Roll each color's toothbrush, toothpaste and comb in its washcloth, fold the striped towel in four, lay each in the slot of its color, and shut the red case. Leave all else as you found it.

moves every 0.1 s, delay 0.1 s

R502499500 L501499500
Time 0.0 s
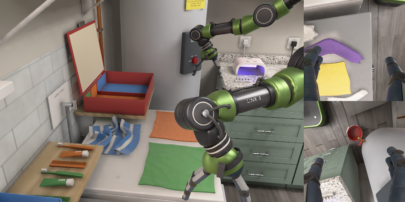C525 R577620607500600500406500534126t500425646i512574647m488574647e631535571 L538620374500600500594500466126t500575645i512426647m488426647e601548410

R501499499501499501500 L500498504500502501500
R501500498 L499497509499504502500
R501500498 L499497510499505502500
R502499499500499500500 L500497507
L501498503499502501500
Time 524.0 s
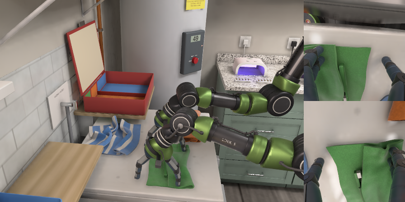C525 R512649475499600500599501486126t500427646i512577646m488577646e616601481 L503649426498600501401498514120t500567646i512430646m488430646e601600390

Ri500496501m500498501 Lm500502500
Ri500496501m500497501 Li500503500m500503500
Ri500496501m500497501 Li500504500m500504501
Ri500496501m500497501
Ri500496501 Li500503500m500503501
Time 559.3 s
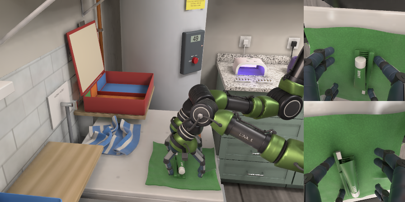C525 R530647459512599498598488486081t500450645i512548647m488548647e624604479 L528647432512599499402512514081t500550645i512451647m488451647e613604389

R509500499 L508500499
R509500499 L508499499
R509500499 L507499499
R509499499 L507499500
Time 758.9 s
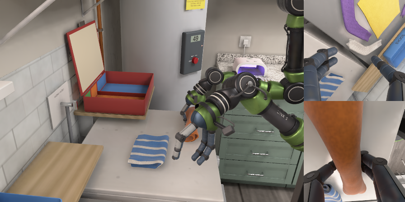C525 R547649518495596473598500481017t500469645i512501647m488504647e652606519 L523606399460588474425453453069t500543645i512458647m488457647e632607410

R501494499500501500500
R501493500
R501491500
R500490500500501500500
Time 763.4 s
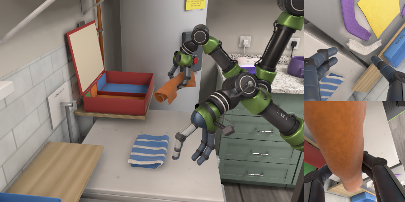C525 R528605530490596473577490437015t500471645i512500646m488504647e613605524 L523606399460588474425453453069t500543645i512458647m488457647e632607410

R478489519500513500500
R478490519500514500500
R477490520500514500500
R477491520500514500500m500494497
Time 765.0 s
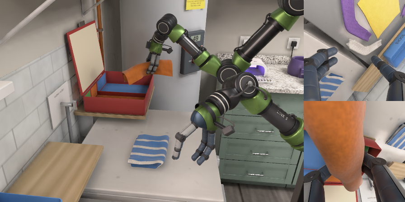C525 R494599558477596482529489405014t500471645i512500647m488504647e582590534 L523606399460588474425453453069t500543645i512458647m488457647e633607410

R475499521501511501500
R476499522500511500500
R476499522500510500500
R476499522500510501500
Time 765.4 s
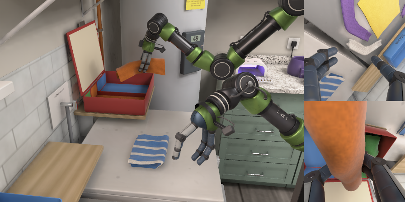C525 R485599566475596485517489402014t500471645i512500647m488504647e575584537 L523606399460588474425453453069t500543645i512458647m488457647e633607410

R477499520500509501500
R478499520501509501500
R479499519501508500500
R480499518501508500500
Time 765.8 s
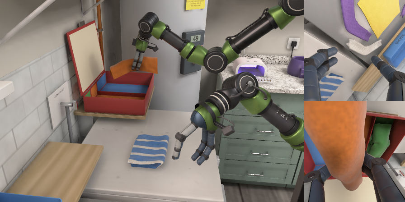C525 R477599573474596488506489401014t500470645i512500647m488504647e569578540 L523606399460588474425453453069t500543645i512458647m488457647e633607410

R481498516500507501500
R483498515500507501500
R486499512500506501500
R488499510501505500500
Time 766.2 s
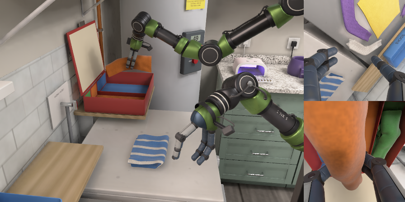C525 R470599579473596490498489401014t500471645i512500647m488504647e564571543 L523606399460588474425453453069t500543645i512458647m488457647e633607410

R490500508501504500500
R491500508501504500500
R493503507500503501500t500507498
R493504507500503501500
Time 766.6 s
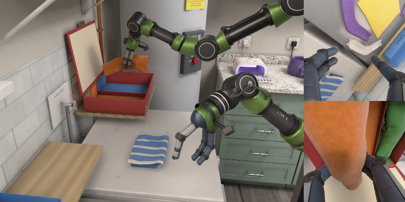C525 R466600582472596492493490401015t500470645i512500647m488504647e561566544 L523606399460588474425453453069t500543645i512458647m488457647e633607410

R494507506500503501500
R494507506500503500500t500507499
R495508504
R495509504500502500500
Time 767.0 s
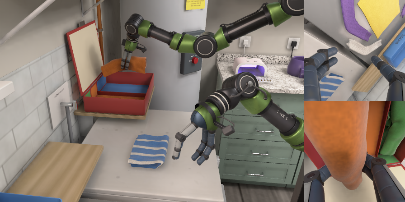C525 R464603584472596493490490401014t500471645i512500647m488504647e559563545 L523606399460588474425453453069t500543645i512458647m488457647e633607410

R497510502
R498509502
R500506501
hold
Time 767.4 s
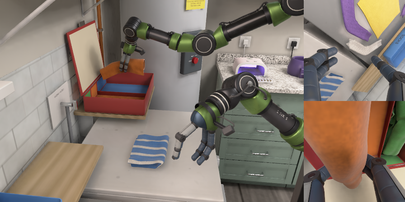C525 R462607585472596493489489401014t500471645i512500647m488504647e558562545 L523606399460588474425453453069t500543645i512458647m488457647e633607410

hold
hold
hold
hold
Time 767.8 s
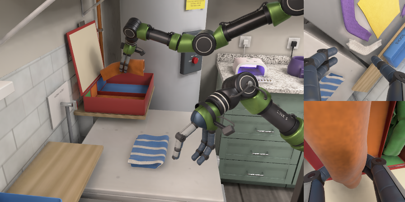C525 R462607585472596493489490401014t500471645i512500647m488504647e558562545 L523606399460588474425453453069t500543645i512458647m488457647e633607410

hold
hold
hold
hold
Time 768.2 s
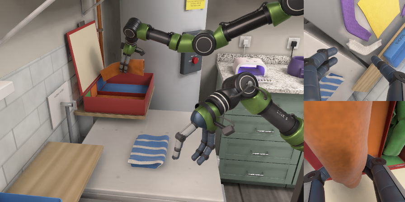C525 R462607585472596493489490401014t500471645i512500647m488504647e558562545 L523606399460588474425453453069t500543645i512458647m488457647e633607410

hold
hold
Rm500493497
hold
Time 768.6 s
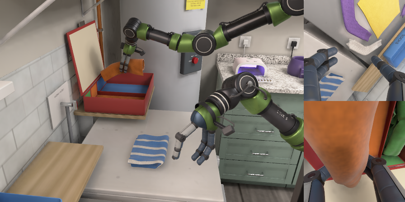C525 R462607585472596493489490401014t500471645i512500647m488505647e558562545 L523606399460588474425453453069t500543645i512458647m488457647e633607410

hold
hold
hold
hold
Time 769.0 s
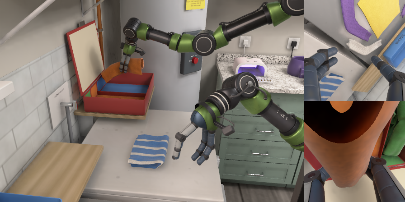C525 R462607585472596493489490401014t500471645i512500647m488504647e558562545 L523606399460588474425453453069t500543645i512458647m488457647e633607410

hold
hold
hold
hold
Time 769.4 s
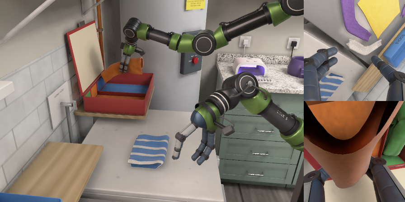C525 R462607585472596493489490401014t500471645i512500647m488504647e558562545 L523606399460588474425453453069t500543645i512458647m488457647e633607410

hold
hold
hold
hold
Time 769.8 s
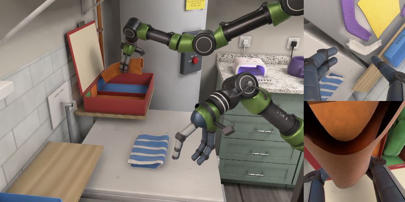C525 R462607585472596493489490401014t500471645i512500647m488504647e558562545 L523606399460588474425453453069t500543645i512458647m488457647e633607410

hold
hold
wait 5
R503503499500501503500
R504508498501501506500
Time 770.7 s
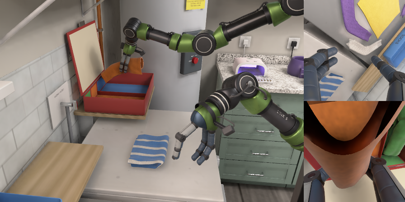C525 R462607585471596493489489401014t500471645i512500647m488504647e558562545 L523606399460588474425453453069t500543645i512458647m488457647e633607410

R506512498501501508500
R506512498501501508500
R506512498501501507500
R504512497501501506500
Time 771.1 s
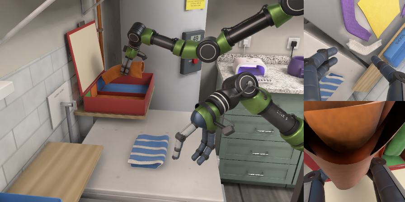C525 R464612584463593495488490401014t500471645i512500647m488504647e564571544 L523606399460588474425453453069t500543645i512458647m488457647e633607410

R503513497501501505500
R502513496
R502514496500500502500
R502515495
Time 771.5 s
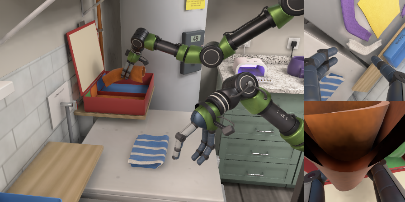C525 R464617583459591496488490401014t500471645i512500647m488504647e567575542 L523606399460588474425453453069t500543645i512458647m488457647e633607410

R501516495
R501516493
R501513492
R501510490
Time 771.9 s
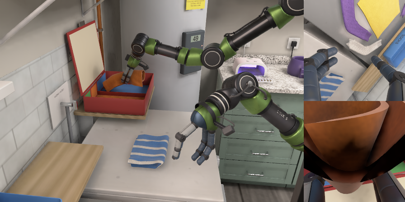C525 R464623581458591495488489401014t500471645i512500647m488504647e568576541 L523606399460588474425453453069t500543645i512458647m488457647e633607410

R500506489
R499503488
R499501486
R499500485
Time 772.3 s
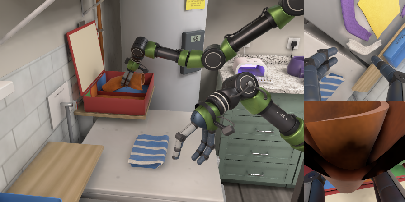C525 R463625577458591495488490401014t500471645i512500647m488504647e568577539 L523606399460588474425453453069t500543645i512458647m488457647e633607410

R499499483
R499499482
R499500482
R499501483
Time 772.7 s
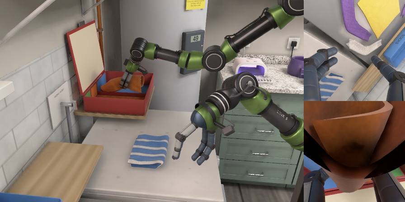C525 R463625572458591496488490401014t500471645i512500647m488504647e568578537 L523606399460588474425453453069t500543645i512458647m488457647e633607410

R499502483
R499503484500500499500
R499505484500500498500
R499506484500499497500
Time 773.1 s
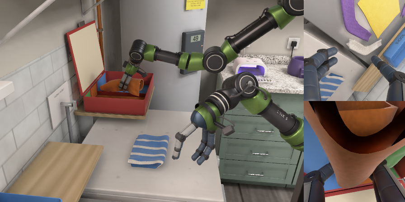C525 R462626566459591496487490401015t500470645i512503648m488503647e567578534 L523606399460588474425453453069t500543645i512458647m488457647e633607410

R499507485501499496500
R499507488501499496500
R499506491
R500506493500500497500
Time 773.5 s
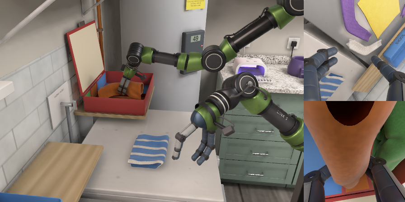C525 R461629562463593496488491401014t500471645i512500647m488503647e565576532 L523606399460588474425453453069t500543645i512458647m488457647e633607410

R501507495500500497500
R500507496501500497500
R500507497501499497500
R500507498501499497500
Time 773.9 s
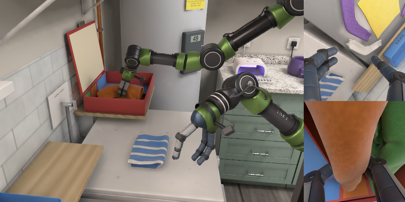C525 R461632560466594497488493401014t500471645i512501647m488503647e563573531 L523606399460588474425453453069t500543645i512458647m488457647e633607410

R501505499
hold
hold
hold
R502499500
